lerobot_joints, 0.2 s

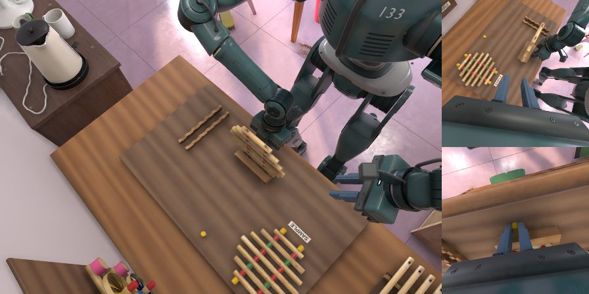R joints 95 14 -122 111 -111 63 -75, 385 -28 858, 22 -1 -97, 0 100 0, 14. L joints 101 71 -86 113 -64 71 -30, 430 214 1116, 17 -55 -82, -95 -30 0, 25. Torso joints 422. Base. Camera 679 217 1721, -21 -36 -91, -72 68 -10
{"right_j1.pos": 95.1, "right_j2.pos": 13.5, "right_j3.pos": -121.8, "right_j4.pos": 111.2, "right_j5.pos": -111.3, "right_j6.pos": 62.6, "right_j7.pos": -74.7, "right_grip.pos": 13, "left_j1.pos": 100.7, "left_j2.pos": 70.8, "left_j3.pos": -85.6, "left_j4.pos": 113.3, "left_j5.pos": -63.8, "left_j6.pos": 71.1, "left_j7.pos": -29.9, "left_grip.pos": 23, "t1.pos": 422.0, "forward.pos": 0.0, "left.pos": 0.0, "turn_left.pos": 0.0}

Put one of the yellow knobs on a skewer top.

{"right_j1.pos": 95.3, "right_j2.pos": 13.6, "right_j3.pos": -121.7, "right_j4.pos": 111.4, "right_j5.pos": -111.0, "right_j6.pos": 62.8, "right_j7.pos": -74.8, "right_grip.pos": 0, "left_j1.pos": 100.7, "left_j2.pos": 70.8, "left_j3.pos": -85.6, "left_j4.pos": 113.3, "left_j5.pos": -63.8, "left_j6.pos": 71.1, "left_j7.pos": -29.9, "left_grip.pos": 22, "t1.pos": 422.0, "forward.pos": -0.2, "left.pos": 0.0, "turn_left.pos": 0.0}
